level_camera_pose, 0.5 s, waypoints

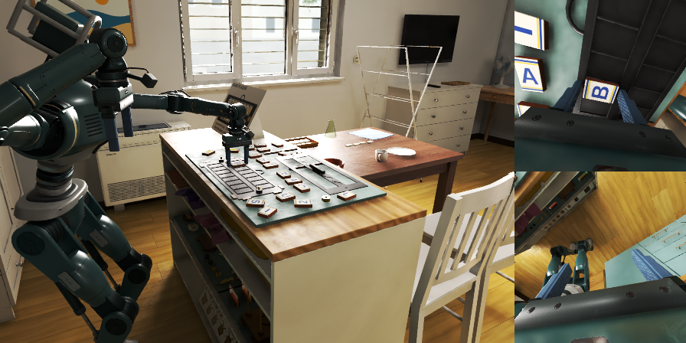R -317 225 814, 0 100 0, 7 0 -100, 110. L -83 491 1397, 0 100 0, -89 0 -45, 66. Base. Camera 522, 0 36 93, 100 0 0
R421556454500600500507500400110 L479623599500600500411500455066 B500500500

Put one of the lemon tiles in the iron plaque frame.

L477615602500600500405500468066
